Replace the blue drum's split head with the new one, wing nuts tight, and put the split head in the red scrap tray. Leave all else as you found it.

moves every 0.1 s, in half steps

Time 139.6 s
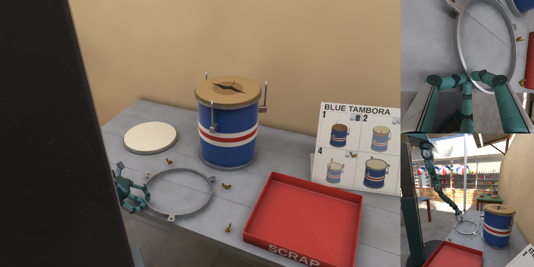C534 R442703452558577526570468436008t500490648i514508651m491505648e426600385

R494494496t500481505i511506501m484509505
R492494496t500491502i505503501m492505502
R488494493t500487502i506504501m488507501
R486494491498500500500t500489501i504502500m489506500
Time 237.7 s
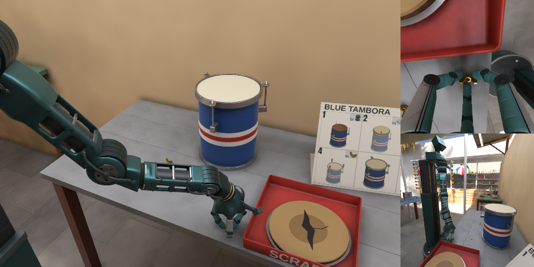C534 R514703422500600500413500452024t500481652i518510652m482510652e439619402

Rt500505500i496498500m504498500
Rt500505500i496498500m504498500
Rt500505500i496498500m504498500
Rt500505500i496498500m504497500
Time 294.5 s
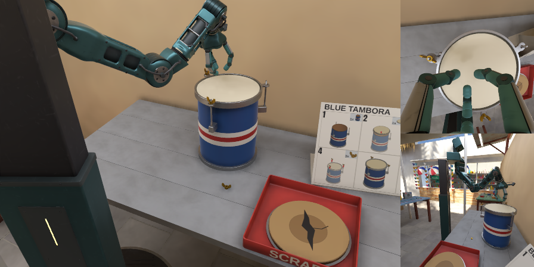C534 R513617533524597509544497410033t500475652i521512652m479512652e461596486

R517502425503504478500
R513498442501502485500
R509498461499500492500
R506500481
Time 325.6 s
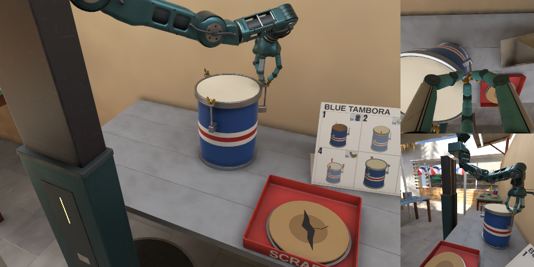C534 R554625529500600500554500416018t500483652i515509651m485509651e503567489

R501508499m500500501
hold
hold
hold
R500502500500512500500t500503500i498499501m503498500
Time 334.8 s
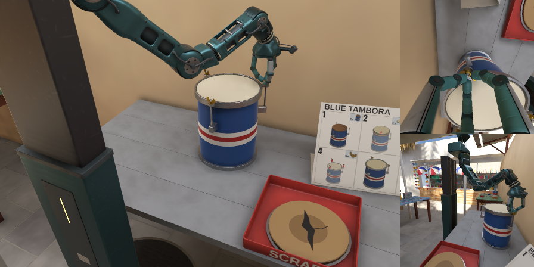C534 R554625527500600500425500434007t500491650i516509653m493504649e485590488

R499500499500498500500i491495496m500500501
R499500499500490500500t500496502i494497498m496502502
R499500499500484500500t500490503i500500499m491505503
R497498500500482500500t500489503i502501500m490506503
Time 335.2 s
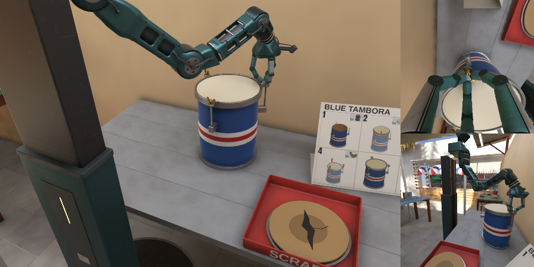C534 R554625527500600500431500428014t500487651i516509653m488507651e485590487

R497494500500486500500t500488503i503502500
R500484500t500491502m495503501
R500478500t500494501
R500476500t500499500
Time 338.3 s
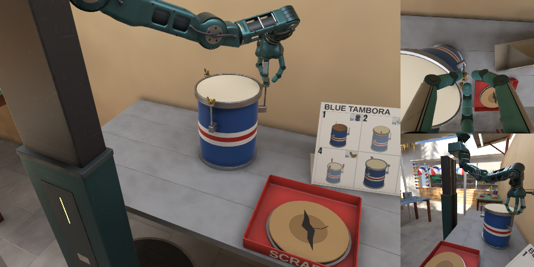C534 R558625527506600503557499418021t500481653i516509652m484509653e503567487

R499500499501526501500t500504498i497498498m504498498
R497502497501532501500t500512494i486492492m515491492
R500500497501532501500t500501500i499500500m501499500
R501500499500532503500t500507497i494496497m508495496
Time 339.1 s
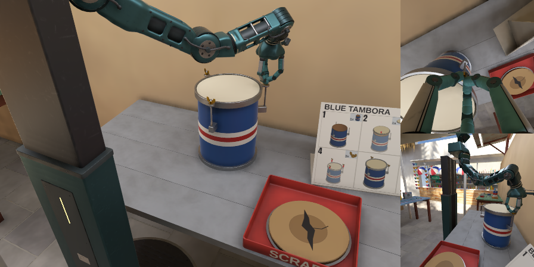C534 R557625526502600501515501401002t500485652i500500644m490506651e498577485

R500500500499534501500t500513493i499499499m514492491
R501502499500534503500t500511494i501501500m511494493
R501502499500534503500t500510495i503502501m509495494
R500502500499532501500t500509496i503502502m508495495
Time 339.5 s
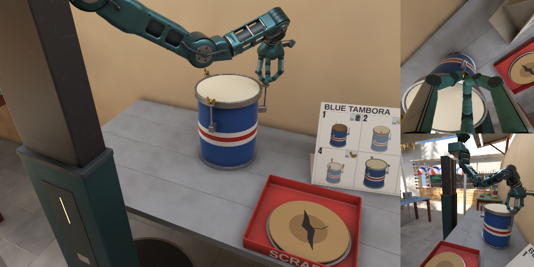C534 R557625525500600501494501400004t500483652i502501645m490506651e496581485

R501500501499532501500t500511495i501500501
R501502501500534500500t500515493i497498498m511493493
R500502500500534500500i496497497
R500502500499534499500t500514493
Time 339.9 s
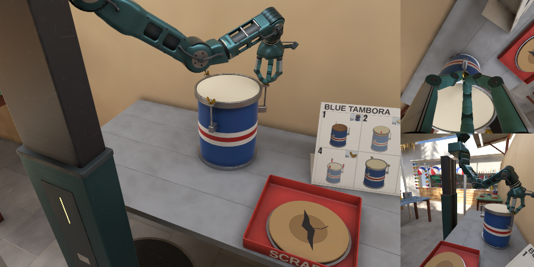C534 R557625525500600500469500405004t500483652i503502646m491505650e493584485

R501502501499534499500i497499499m510494494
R501502501500534500500
R501502501500532500500
R501502501499526499500
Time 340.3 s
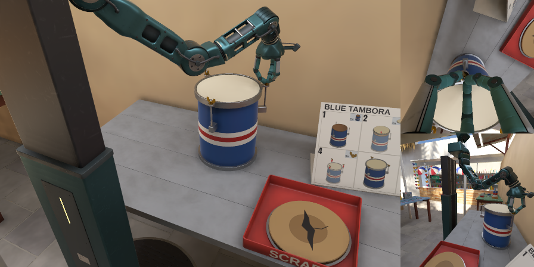C534 R556625525500600500448500414004t500482653i503502646m491505650e490587485

R503502500499518499500t500514494i499499499m508494495
R504502501500514500500m507494495
R504502501500514500500m507494495
R504502501500514500500m506494495
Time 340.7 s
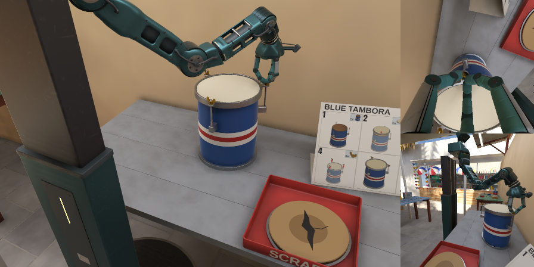C534 R556625525500600500441500419005t500482653i503502646m491505650e489588485

R504502501500514500500t500514494i499500500m506495496
R504502501500514500500m506495496
R504502501499514499500m505494496
R504502501499514499500m505494496
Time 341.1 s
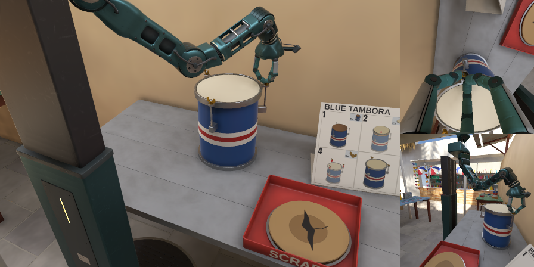C534 R556625525500600500435500424005t500481653i504502646m491505650e488589486

R504502501500514500500m504495497
R504502501500514500500i501500500m504495497
R504504501500514500500t501514494m503495497
R504504501500514500500m502495498
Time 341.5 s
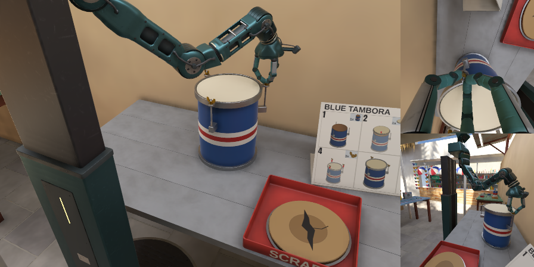C534 R556625524500600501430501429006t500481653i505503647m491505650e487589486

R504504501499514501500t501514494m502495498
R504504501497516500500t501515493i499499499m502494497
R504504501497516500500t501515493m502494497
R504504501499514501500t501515493m502494498
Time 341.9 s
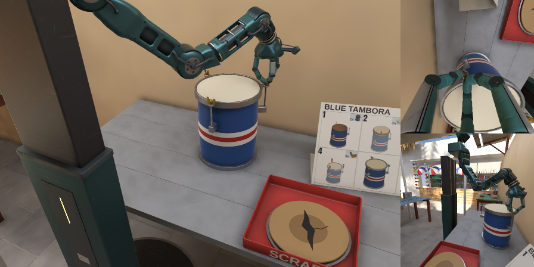C534 R556625524500600501425500434006t500481653i505503646m492505650e486590486

R506504503499514501500t501516492i498499499m502494497
Rt501517492i497498499m502493497
Rt501517492m502493497
Rt501518491i496498498m503492496
Rt501518491m503492496
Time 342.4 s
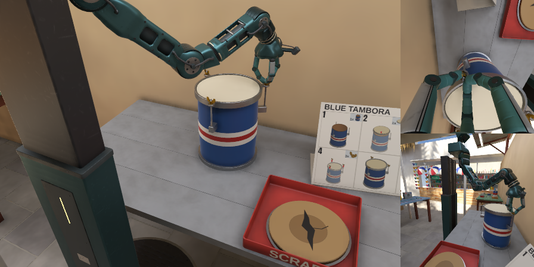C534 R555625525500600500422500438006t500481653i504502647m492505650e486590487

R507504501500502500500t501513494i498499498m503495497
R507504501500490500500t500504498i499500499m501498499
R508504500499474499500t500499500i501501500m499500500
R508502500497466500500t500498500i502501501m499501500
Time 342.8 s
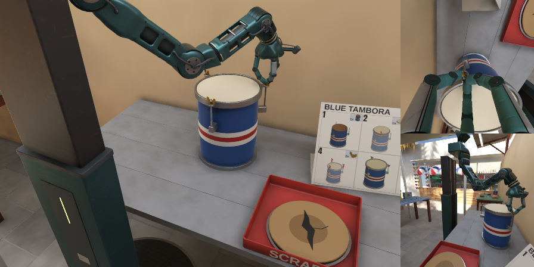C534 R556625525500600501428501430007t500481653i504503646m491505650e487589486

R507500499499466501500t500499500i501500500
R506492497500478500500t500498500i501501500
R503482497t500496500i503502500m498501499
R500476500t500498500
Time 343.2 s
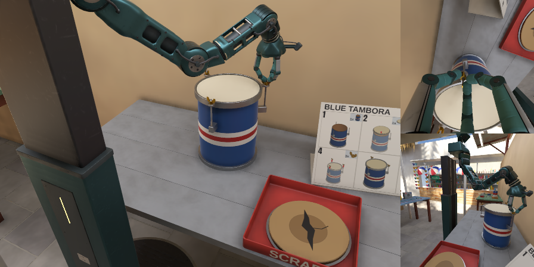C534 R557623524500600500441500419013t500477653i507504646m489507650e489588485

R497478500i507504503m495503501
R500486500t500501500i508505505m495503502
Ri508505504m495503502
R500500500t500501499i506503503
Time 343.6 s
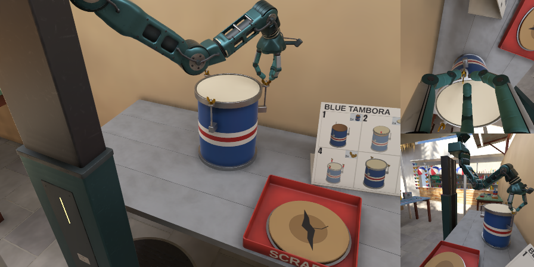C534 R557620524500600500441500420023t500478653i515509651m483510652e490587486

Ri504502502m498501501
Rt500501500
hold
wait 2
R500500503500486500500
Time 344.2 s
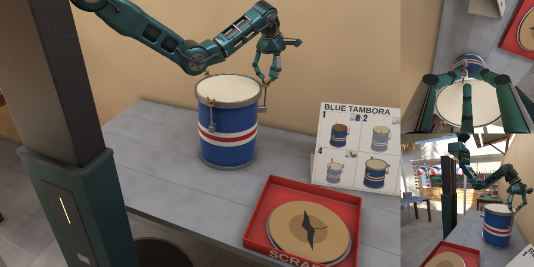C534 R557620524500600500441500420025t500479653i518510652m482510652e490587486

R499500504500468500500
R497500506500448500500
R494502506500434500500
R496500507500428500500
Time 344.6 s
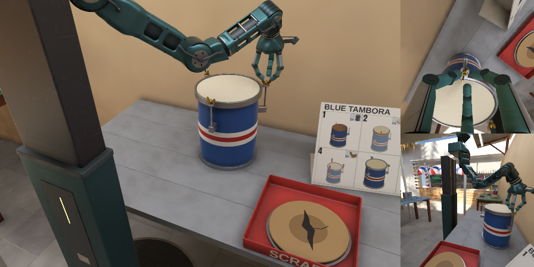C534 R556621525500600500466500406025t500479653i518510652m482510652e493583485

R494502508500426500500t500501500
R496500510501428501500
R496500510501428501500
R496500507500426500500
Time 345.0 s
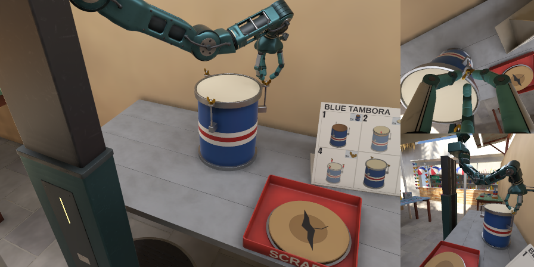C534 R555621527500600500519500402025t500480653i518510652m482510652e499574487

R494502508500430500500t500501500i499499500m502499500
R496510507500448500500t500504498i496498498m504498498
R499518504500468500500t500502500i498499500m502499500
R499522501500486500500t500503499i497498499m503498499
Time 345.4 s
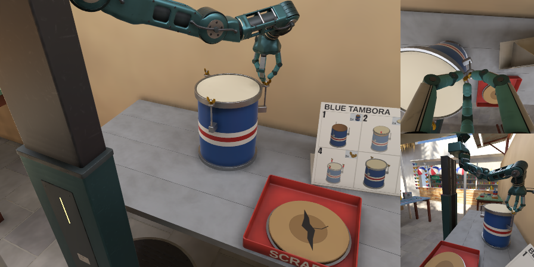C534 R554623528500600500559500419020t500482652i516509652m484509652e504563490

R500518500500496500500t500506498i493496497m507496497
Rt500499501i501500501m499500501
Rt500497501
Rm496502502
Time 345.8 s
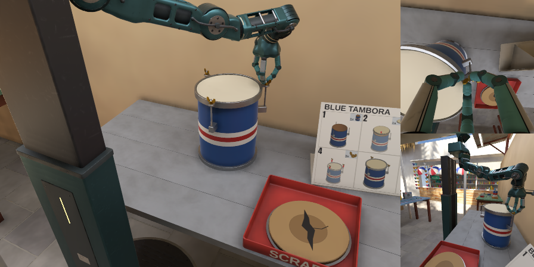C534 R554625528500600500562500422017t500483652i514508652m485508652e505562490

Rm498501501
R500502500500502500500t500503500i498499500m502499500
R501502499500514500500t500504499i495497498m505497498
R501500499500526500500t500512494i484491491m516491491
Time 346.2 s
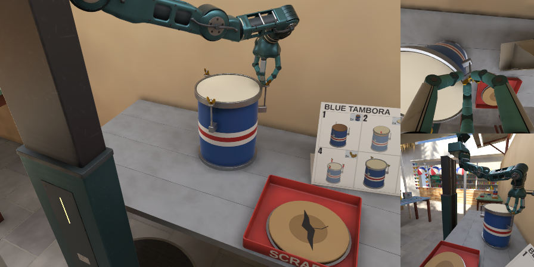C534 R555626529500600500559500419016t500484652i514508652m486508652e504563490

R501500501500530500500t500502499i497498498m503498498
R501500501500532500500t500508497i489494494m512493494
R501500501500532500500t500511494i481489487m521488486
R500500503500532500500t500513492i480488486m523487484
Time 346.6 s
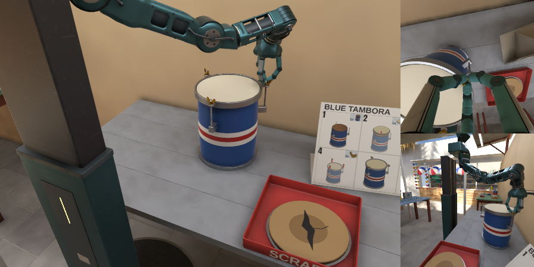C534 R555626528500600500539500408005t500494648i510506650m487508652e501571488

R499500501500532500500t500506497i483490489m520488487
R499500501500532500500t500488507i504503503m501500501
R499500501499532501500t500488507i505503504
R499502501499534501500i507504503
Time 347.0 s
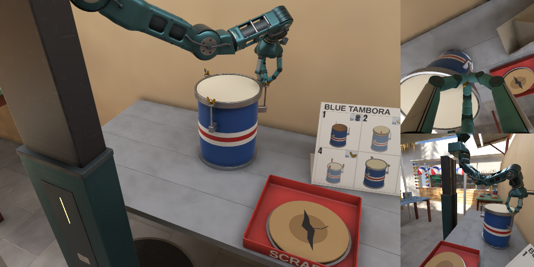C534 R556625529500600500520500402008t500492649i509505651m484509653e498576487

R499502501500534500500i506504503m505497499
R499504499500534500500i507504503m508496498
R499504499499534501500m510494496
R496502499499534501500i509505504m513493495
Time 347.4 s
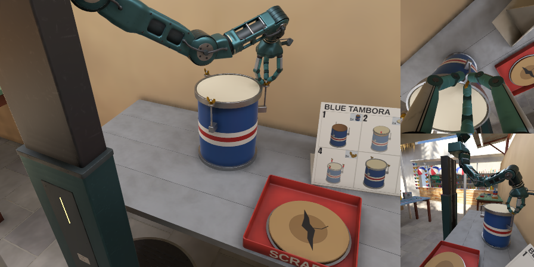C534 R557625529500600500495500400016t500485652i508505651m479512656e495580487

R496502499500528500500i510506504m515491494
R496504499500520500500i511506504m516490493
R493504499500516500500i512507504m518490492
R493504499500516500500i513507505m520489491
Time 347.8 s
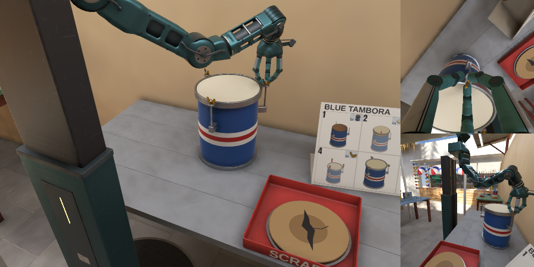C534 R557625529500600500482500402016t500485653i509505651m479512656e494582487

R496504499499516501500i514508505m521488490
R496504499499516501500m522487489
R496504499500516500500i515509505m523487488
R496504499500516500500i516509505m525486487
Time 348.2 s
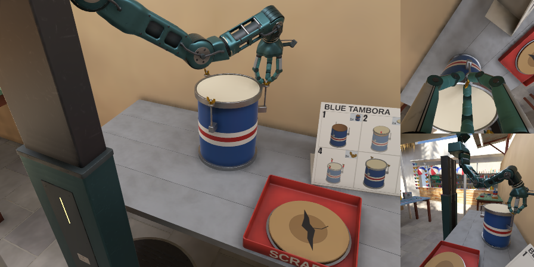C534 R557625529500600500474500403016t500485653i509505651m479512655e493583487

R496504499500516500500i517510505m526485486
R496504499500516500500i517510506m527485485
R500500500500498500500i517510506m527484484
Ri518510506m528484483
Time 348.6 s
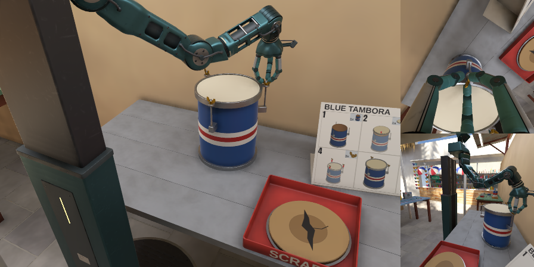C534 R557625529500600499472499404016t500485653i511506651m481511655e493583487

R500500500i518510506m528484483
Rm529483482
Ri518510506m529483481
Rt500497500i520512506m528484481
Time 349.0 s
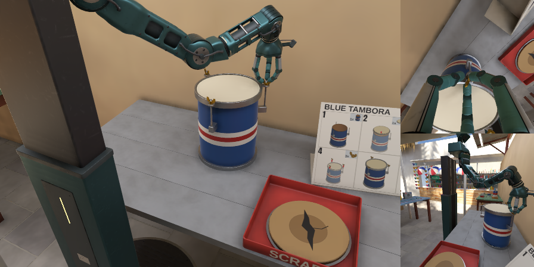C534 R557625529500600499474499404016t500485653i511507651m482510655e493583487

R501500501503492500500i521512506m528484480
R501500501503476500500i522513506
R501498501501468499500t500497500i524514505m525485480
R503494503500468500500t500498500
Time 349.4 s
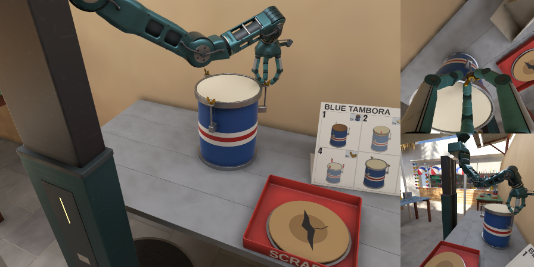C534 R556626529500600499490499401023t500482653i521512654m486508652e494581487

R506484503501480499500t500497500i517510502m521488483
R507474507i495497498m515491487
R504476507i486492497m505497496
R499478504i484491496m484509512
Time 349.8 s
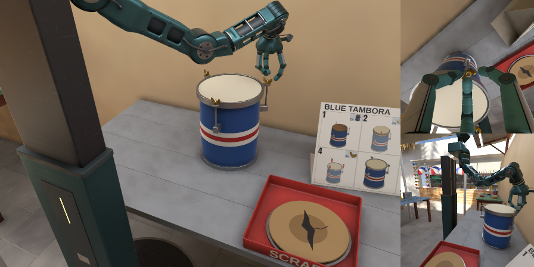C534 R557621530501600500498500400020t500479653i526515655m503498638e496579487

R499484501m479512515
Rm481511512
hold
hold
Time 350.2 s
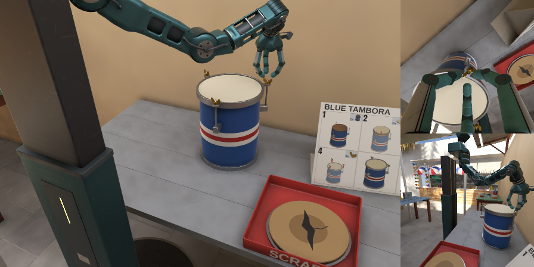C534 R556620530501600500498500400026t500479652i519511652m483510652e496578488

hold
hold
hold
R503482494
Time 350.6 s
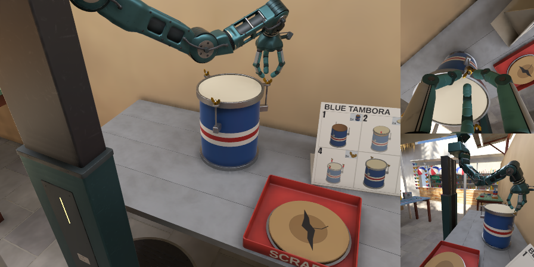C534 R556620530501600500498500400026t500479652i519511652m482510653e496578488

R511460486499498501500t500501500i498499500m501500500
R523434469499492501500t500503499i496498499m504498498
R528418455499488501500t500502500i499499500m501499500
R523428458499488501500t500502499i498499499m503498499
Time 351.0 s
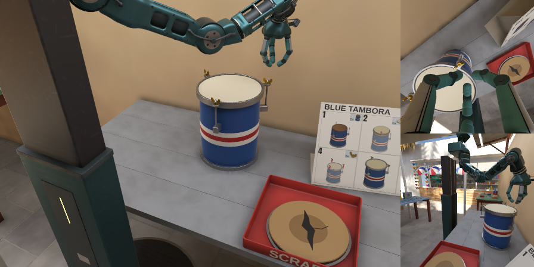C534 R560607524501600499503499400021t500481652i517510652m484509652e502571486

R513454470499492501500t500505498i493496497m507496497
R504480484t500499501i500500501m499500501
R501494496t500498501
hold
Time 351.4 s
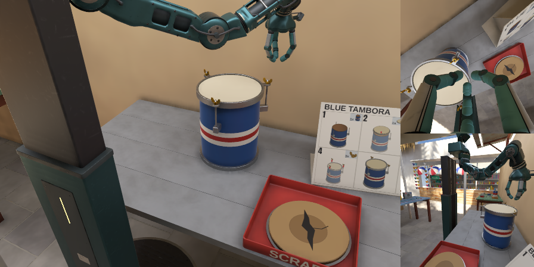C534 R562601520500600499507499400020t500481652i516509652m484509652e505567484

hold
hold
B494500506
B483500515
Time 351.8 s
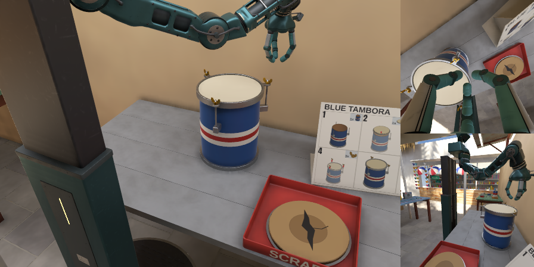C534 R561602520500600498508498400022t500481652i517510653m484510653e504566484

B470499527
R492494494 B459499538
R492492494501498499500 B450498546
B443497552
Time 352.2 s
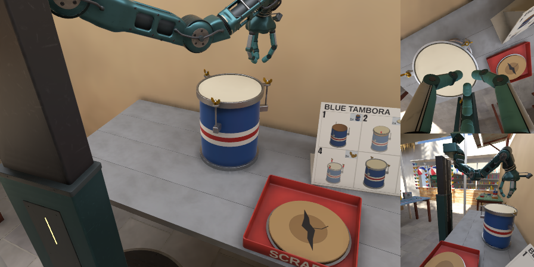C534 R543601519500600498520498402022t500481652i517510653m484510653e493566477

R499498498 B438497557
B434496558
B434496559
B435496558
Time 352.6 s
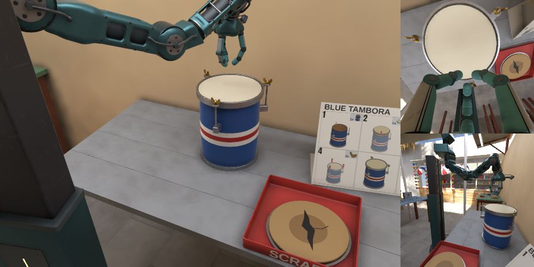C534 R516601514501600499537498407022t500481652i517510653m483510653e475566464

B441497552
B447497546
B455498540
B465499531
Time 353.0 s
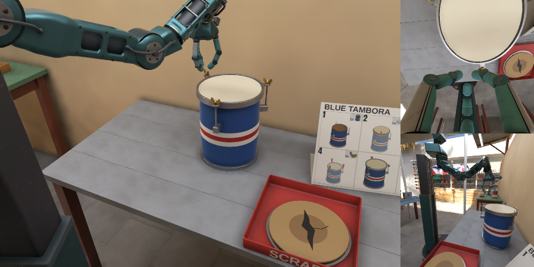C534 R497601505501600499550499413022t500481652i517510653m483510653e462567450

R504504505 B476499520
B488499510
R503502503
hold
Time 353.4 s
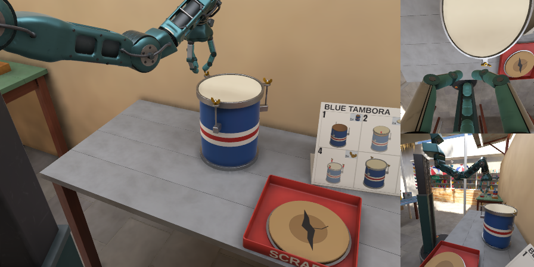C534 R495601503501600499552499414022t500481652i517510653m483510653e459566445

hold
hold
hold
R513514487500494500500 B500500500
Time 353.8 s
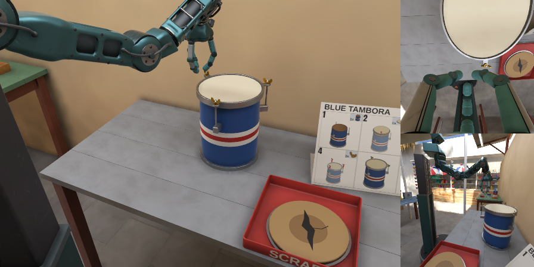C534 R495601503501600499552499415022t500481652i517510653m483510653e459566446

R529534478500488500500
R546556466500482500500
R552568460503478501500
R543558463503482501500
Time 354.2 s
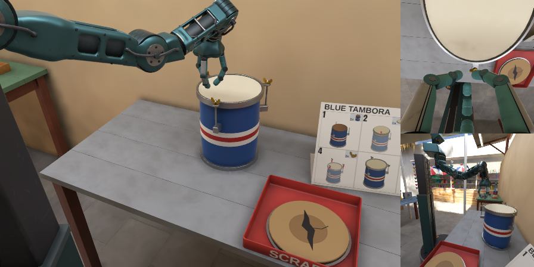C534 R504614496500600499563500423022t500481652i517510653m483510653e464565441

R525536473503488501500
R508514487
hold
R498502501
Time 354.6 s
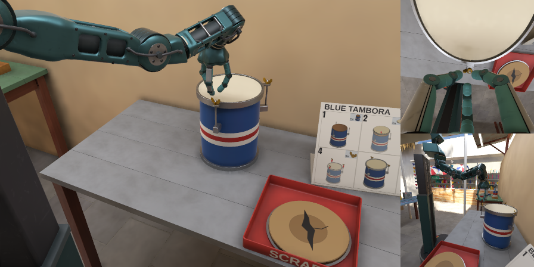C534 R506617493500600500566500425022t500481652i517510653m483510653e466564439

hold
hold
hold
R500498500
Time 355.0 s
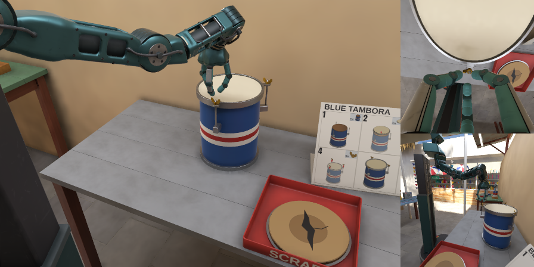C534 R506617493500600500566500425022t500481652i517510653m483510653e466564439

R500498500
hold
hold
hold
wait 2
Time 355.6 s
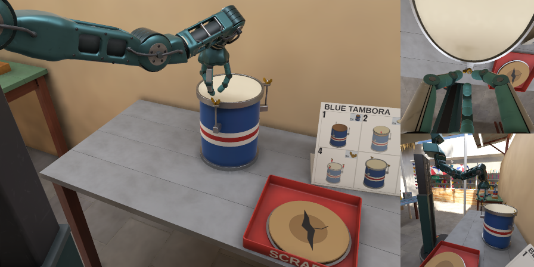C534 R506617493500600500566500425022t500481652i517510653m483510653e466564439

R500504500500516500500
R503508501499534498500
R503514503499554498500
R504520505500566500500
